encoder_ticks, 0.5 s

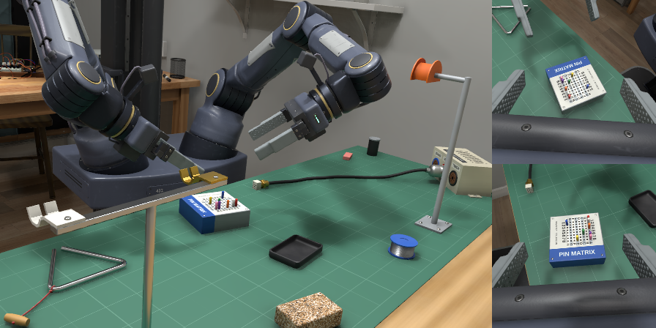R joints 24 21 5 100 36 69 62, 453 -201 127, 11 81 -57, 99 -14 0, 110. L joints -16 56 3 53 30 92 74, 510 -74 164, -45 -67 -59, -83 56 0, 110. Torso joints 384. Camera 1162 -659 410, -72 62 -32, 62 78 10
2322,2284,2105,3180,2453,2838,2748,110,1871,2680,2085,2652,2391,3093,2894,110,384

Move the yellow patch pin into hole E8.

2322,2284,2105,3178,2453,2842,2749,110,1871,2681,2085,2648,2391,3097,2894,110,384
